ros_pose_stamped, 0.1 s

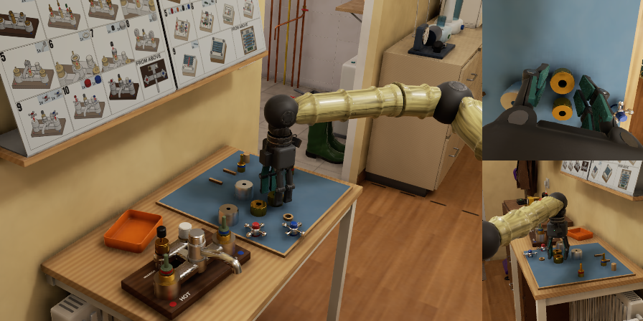R 753 -433 45, 0 0 -100, -68 73 0, 56. Base. Camera 577 797 781, 19 -87 -46, -97 -23 3
pose: {position: {x: 0.7529, y: -0.4331, z: 0.0455}, orientation: {x: 0.367, y: -0.930, z: 0.001, w: 0.000}}
gripper: {position: 0.0565}
base: {forward: 0.0000, left: 0.0000, turn_left: 0.000}

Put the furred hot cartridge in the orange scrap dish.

pose: {position: {x: 0.7579, y: -0.4158, z: 0.0791}, orientation: {x: 0.418, y: -0.908, z: 0.009, w: 0.014}}
